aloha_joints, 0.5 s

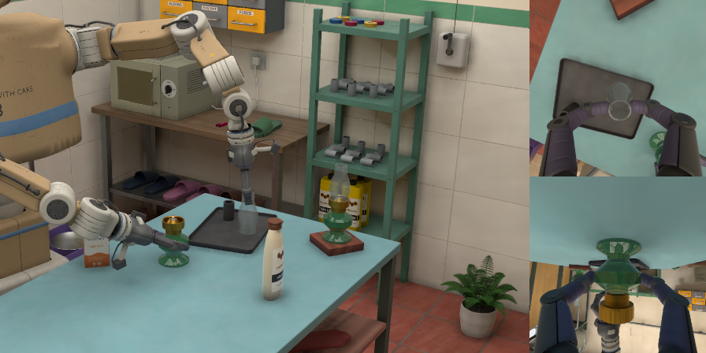R joints 75 -4 -115 46 -1 30 -14, 483 139 787, 5 88 -47, -100 6 0, 61, tips 0 -39 146, 0 38 146. L joints 108 24 -127 66 -67 17 -95, 524 347 836, 10 9 -99, 68 -73 0, 23, tips 0 22 130, 0 -17 130. Torso joints 421. Base. Camera 1715 -988 1542, -61 71 -34, 75 66 3
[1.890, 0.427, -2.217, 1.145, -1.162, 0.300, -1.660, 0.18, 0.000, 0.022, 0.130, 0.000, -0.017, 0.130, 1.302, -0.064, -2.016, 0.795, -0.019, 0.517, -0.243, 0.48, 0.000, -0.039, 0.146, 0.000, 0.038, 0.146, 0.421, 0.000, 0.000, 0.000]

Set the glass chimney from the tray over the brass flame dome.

[1.946, 0.374, -2.147, 1.242, -1.240, 0.291, -1.539, 0.06, 0.000, 0.003, 0.118, 0.000, 0.011, 0.110, 1.302, -0.063, -2.015, 0.797, -0.019, 0.517, -0.243, 0.37, 0.000, -0.003, 0.135, 0.000, -0.011, 0.126, 0.421, 0.000, 0.000, 0.000]
